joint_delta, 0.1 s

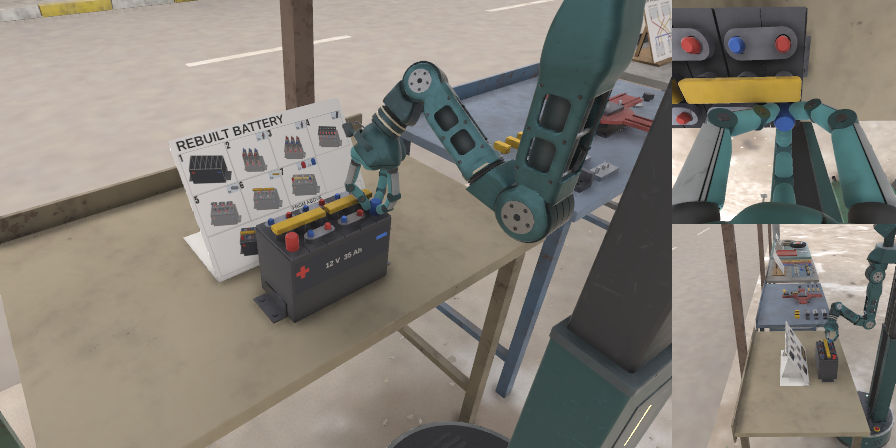R joints -7 -6 133 32 -99 137, 339 90 176, 1 0 -100, -45 -89 -1, 15, tips 0 -14 151, 13 8 151, -15 9 150. Torso joints 828. Base. Camera -263 576 664, 68 -45 -57, -55 -84 1

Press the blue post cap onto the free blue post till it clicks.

R499496475496517489517t500531479i461479465m538477466 T498 B500500500
